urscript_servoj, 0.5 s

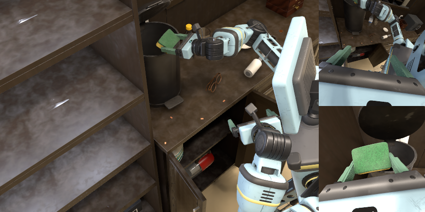R joints 122 62 -78 117 30 -88 -109, 576 -389 796, 88 -43 -21, -44 -90 1, 84. L joints 119 36 -30 116 -62 85 29, 294 86 900, 15 -84 -53, -95 -26 14, 110. Torso joints 468. Camera 458 813 1812, 10 -64 -76, -99 -8 -6
servoj([2.1277, 1.0805, -1.3623, 2.0378, 0.5268, -1.5421, -1.9077]) # right
rq_move(60) # right
servoj([2.0746, 0.6363, -0.5181, 2.0182, -1.0873, 1.4885, 0.5020]) # left
rq_move(0) # left
set_torso([0.468])

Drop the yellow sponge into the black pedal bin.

servoj([2.1288, 1.0438, -1.3389, 1.6584, 0.6612, -1.3472, -2.1275]) # right
rq_move(63) # right
servoj([2.0668, 0.6373, -0.5200, 2.0208, -1.0895, 1.4863, 0.4999]) # left
set_torso([0.469])
